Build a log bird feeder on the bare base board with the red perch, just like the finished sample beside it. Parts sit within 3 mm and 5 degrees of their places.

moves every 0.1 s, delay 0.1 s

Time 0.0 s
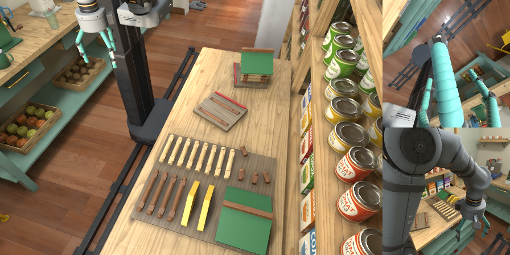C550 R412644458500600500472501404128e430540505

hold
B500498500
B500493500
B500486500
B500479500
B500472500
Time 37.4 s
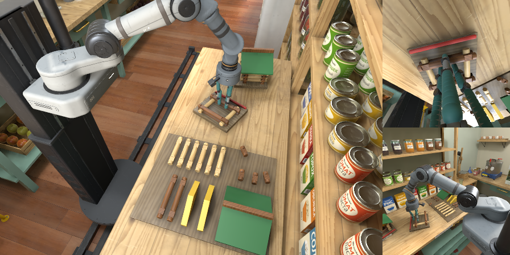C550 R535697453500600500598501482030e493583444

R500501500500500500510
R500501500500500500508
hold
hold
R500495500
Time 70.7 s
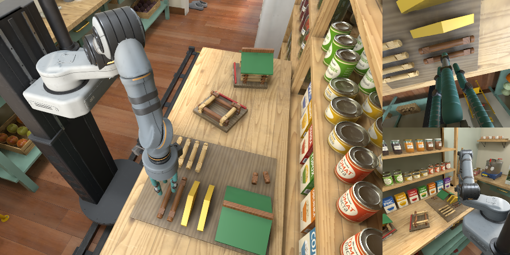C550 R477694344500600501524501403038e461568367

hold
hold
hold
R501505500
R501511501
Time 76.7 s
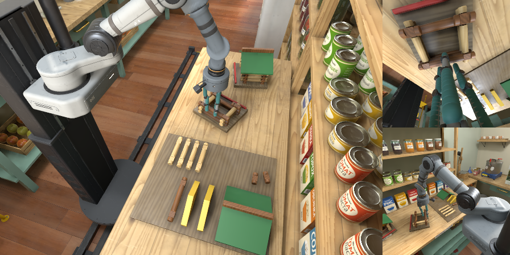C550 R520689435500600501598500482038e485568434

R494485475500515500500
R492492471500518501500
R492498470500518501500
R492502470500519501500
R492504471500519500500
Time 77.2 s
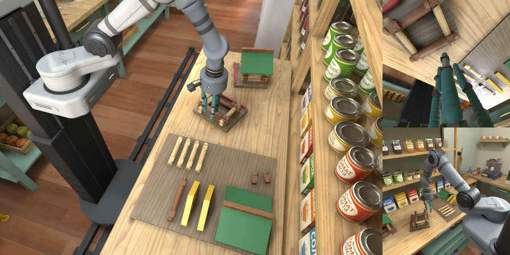C550 R517683422500600501589501455038e481563426

R492505470500518500500
R492506470499518500500
R493507471499519500500
R493508471500519500500
R493509470500518500500e499507480
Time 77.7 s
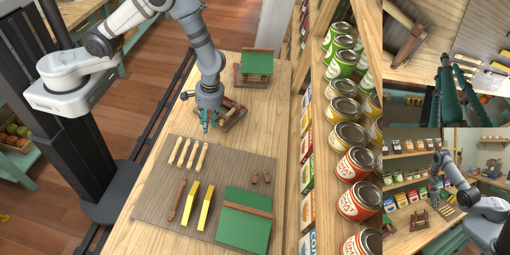C550 R513686406500600500567501426038e480564415

R492510470500518501500e499510481
R492511470500519500500
R493512473499517500500
R494511475499515500500
R495510480500512500500
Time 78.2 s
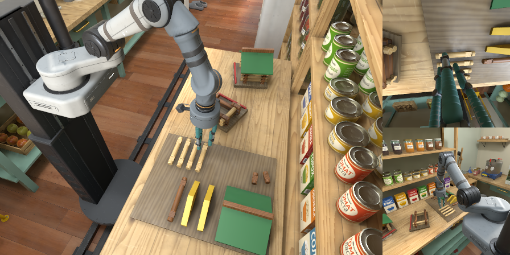C550 R509692390499600501538501407038e480568403

R496509486500509500500
R498507493499505500500
R500503497
hold
R500500500500500500500
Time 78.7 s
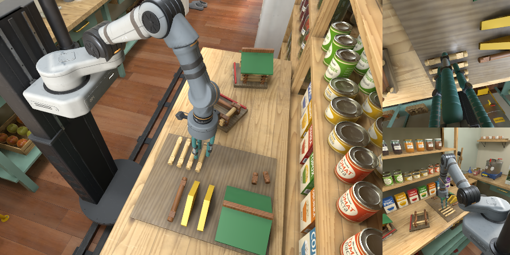C550 R507696383499600500524501403038e480572398

hold
R500502500
R500507500
R500511500
R500513500
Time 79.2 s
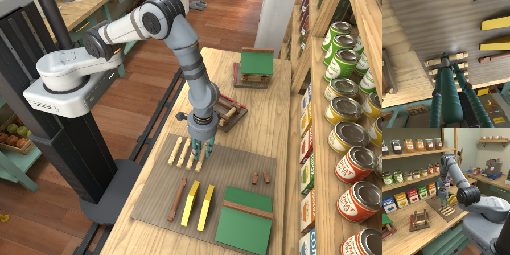C550 R507697383499600500524501403038e481573398

R500511500
R500507500
R500503501
hold
R500500500
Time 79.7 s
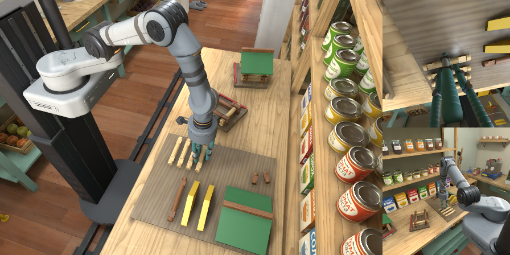C550 R507702383499600501524501403038e483576397

R500500499500500500484
hold
hold
hold
hold
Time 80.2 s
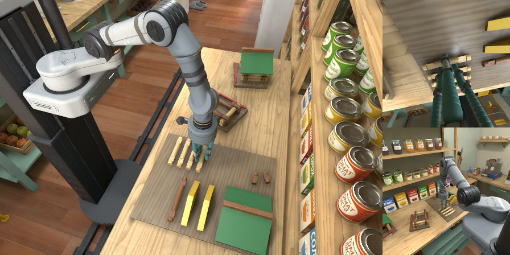C550 R507702383499600501524501403031e483576396

hold
R500499501500500500491
R501491502
R502481504500501500500
R506473512500503500500
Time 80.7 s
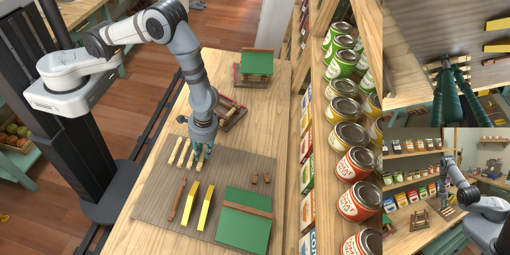C550 R508699383500600500523500403030e482575397

R512469521500505500500
R519471531500506500500
R523476538500508501500
R525482542501509501500
R526487543501509500500
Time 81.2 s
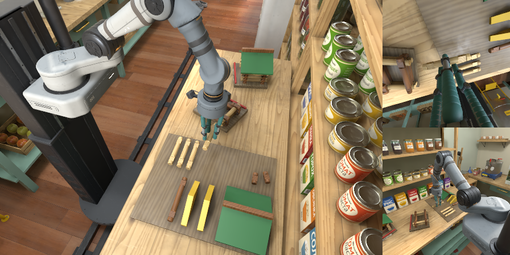C550 R517684399499600500512500401030e480566410

R526491544500510499500
R527495545500510499500
R527499545500509499500
R527502543501509499500
R524505539501509499500
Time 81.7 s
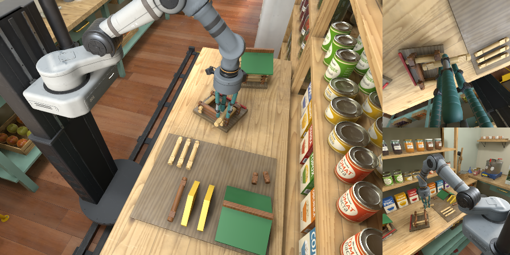C550 R531681424499600500493500400030e485569426

R520508532501507499500
R514511522501504499500
R508511512500503499500
R503507504
hold
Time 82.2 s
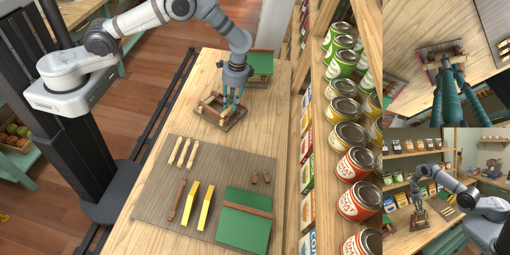C550 R539686437500600500483500401030e490578435

hold
hold
R500503500
R500506500
R500508500
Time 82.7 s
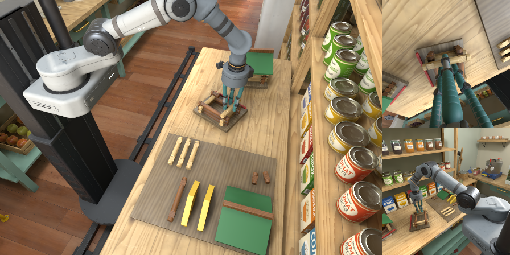C550 R539687437500600500483500401030e491579435

R500508500
R500506500
hold
hold
R500500500501500500510
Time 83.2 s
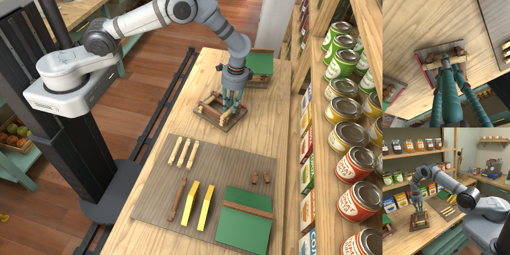C550 R539690437500600500483500401030e491581435

R500500500501500500508
hold
hold
R500499500
R500491499
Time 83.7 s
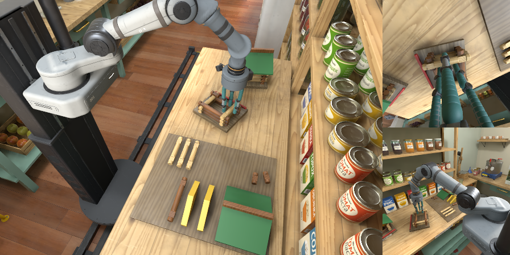C550 R539690437500600501483501401038e491580435

R497482496500499500500e493490500
R489478486500496500500
R479480476500494500500
R472488465500492501500
R468496460500491501500
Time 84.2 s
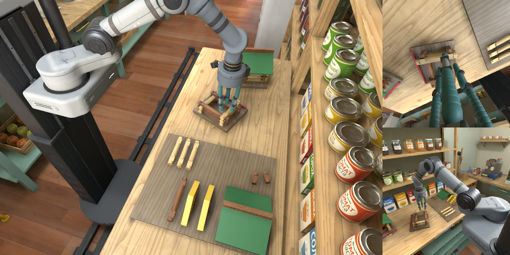C550 R532681429501600501490501401038e486572432

R467503458499491501500
R467507459499490501500
R467510459500490501500
R467512459500491501500
R467515459500491501500
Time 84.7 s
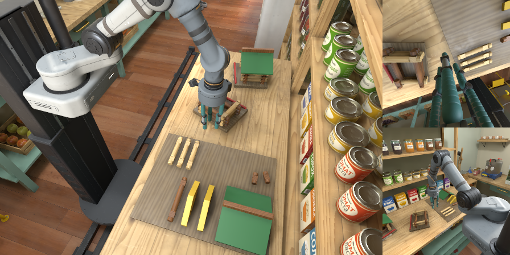C550 R514683406500600501508501400038e479564418

R469517461499491500500
R473518466499492500500
R478518473500494501500
R485516482500496501500
R492513490
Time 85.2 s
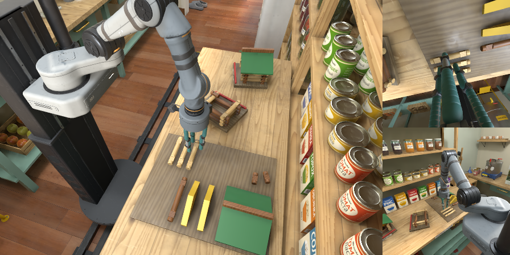C550 R500693387500600501523501403038e477566401

R496508496499499500500
hold
hold
hold
R501504500e500507502
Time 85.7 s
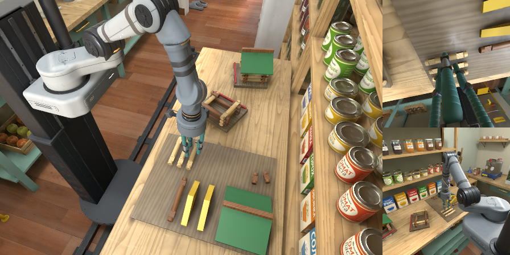C550 R498696386500600501524501403038e477568398

R501510500
R500512500
R500512500
R501509500
R501505500
